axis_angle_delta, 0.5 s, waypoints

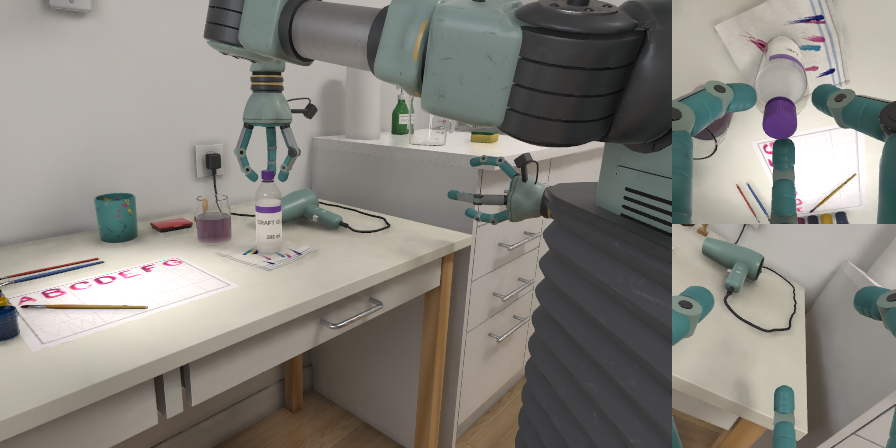R 574 127 123, 63 77 0, 77 -63 0, 103, tips 0 -60 147, 51 30 147, -51 30 147. L 540 522 158, 0 0 -100, -50 -87 0, 45, tips 0 30 146, 26 -15 147, -26 -15 146. Camera -363 404 309, 96 -1 -27, -1 -100 1

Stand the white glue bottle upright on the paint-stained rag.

right position: 0.0 0.0 0.0; gripper: 10.4; thumb: 0.0 0.0 0.0; index: 0.0 0.0 0.0; middle: 0.0 0.0 0.0
left position: -0.3 -0.1 3.7; rotation: 0.38 -0.92 0.07 0.4; gripper: 5.9; thumb: 0.0 0.8 0.0; index: 0.7 -0.4 0.0; middle: -0.7 -0.4 0.0
